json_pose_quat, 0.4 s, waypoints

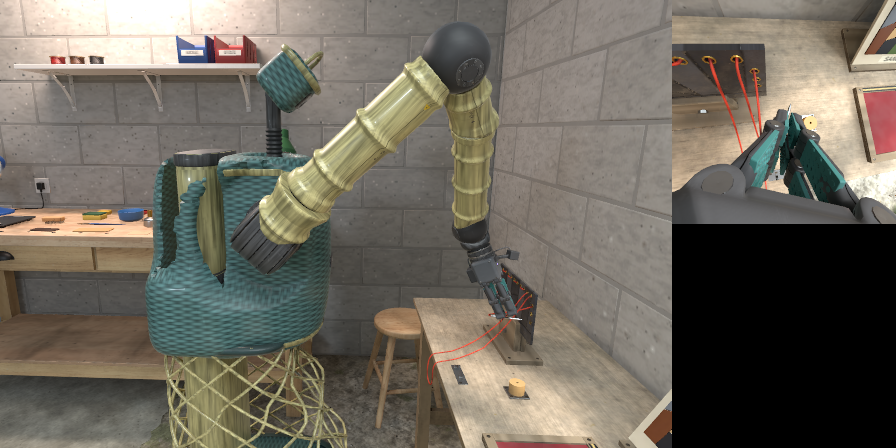R 651 -91 878, 41 -18 -90, -38 -93 1, 3. Base. Camera 260 -1124 1326, -4 98 -22, 100 4 0
{"arm": {"position": [0.651, -0.091, 0.878], "rotation": [0.050, 0.956, -0.185, 0.223], "gripper": 0.003}, "base": [0.000, 0.000, 0.000]}

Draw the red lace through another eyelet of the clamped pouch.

{"arm": {"position": [0.677, -0.067, 0.873], "rotation": [-0.002, 0.976, -0.003, 0.219], "gripper": 0.000}}
